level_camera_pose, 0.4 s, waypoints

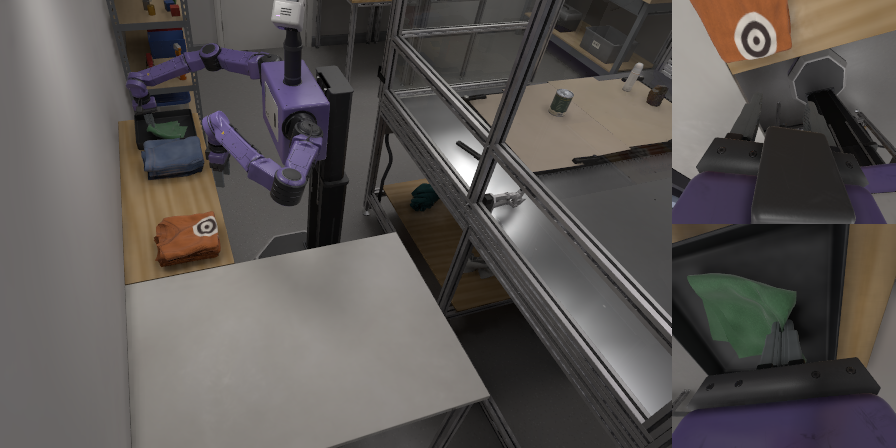R -743 1272 1866, 9 100 3, -94 9 -32, 4. L -310 1079 1291, 0 100 0, 11 0 99, 59. Base. Camera 1329, 5 70 71, 100 -7 0
R314818716509600503406509468004 L423770573500600500511500599059 B500500500

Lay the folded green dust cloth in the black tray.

R314820717508600503406509468000
